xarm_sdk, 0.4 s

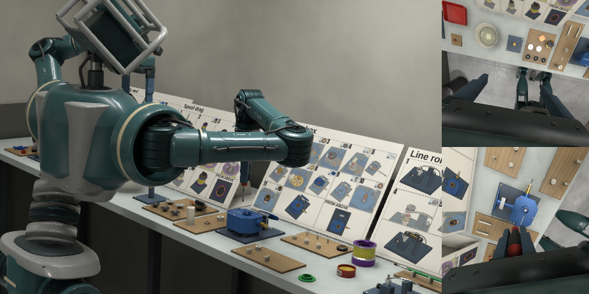R 444 -87 955, 0 0 -100, -82 -57 0, 20. L 331 276 1131, 0 0 -100, 0 -100 0, 110. Base. Camera -811 -1435 1416, 64 74 -20, 76 -64 5
right.set_servo_cartesian([444.3, -86.5, 954.7, 179.8, 0.2, -55.2])
right.set_gripper_position(158)
left.set_servo_cartesian([330.5, 275.8, 1131.3, 180.0, 0.0, 0.0])
left.set_gripper_position(850)
base.move(0.0, 0.0, 0.0)

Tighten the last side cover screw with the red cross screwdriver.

right.set_servo_cartesian([442.7, -73.0, 943.9, 180.1, 0.1, -10.5])
right.set_gripper_position(3)
left.set_servo_cartesian([330.5, 275.8, 1131.2, 180.0, 0.0, 0.0])
